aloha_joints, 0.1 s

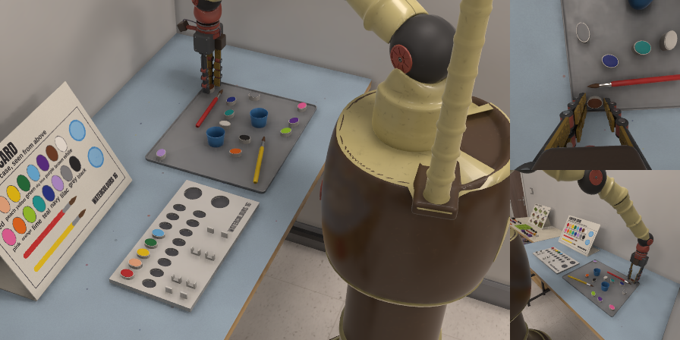R joints 42 71 19 42 0 47 148, 612 -514 33, 0 0 -100, 17 98 0, 36. Torso joints 385. Base. Camera 63 1256 1284, 17 -74 -65, -97 -23 1
[0.726, 1.247, 0.329, 0.733, 0.008, 0.823, 2.584, 0.27, 0.385, 0.000, 0.000, 0.000]

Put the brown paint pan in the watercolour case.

[0.726, 1.245, 0.330, 0.735, 0.008, 0.821, 2.584, 0.19, 0.385, 0.000, 0.000, 0.000]
